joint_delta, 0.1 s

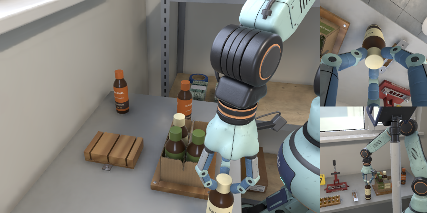R joints -45 8 117 -8 50 -35, 272 279 1012, 0 0 -100, 8 100 0, 27, tips 0 -20 147, 19 11 147, -19 11 147. Torso joints 262. Base. Camera 336 640 1399, 14 -83 -54, -99 -16 -1

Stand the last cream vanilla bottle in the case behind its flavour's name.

R500500500500500500482t500520489i477487486m524486486 B500500500
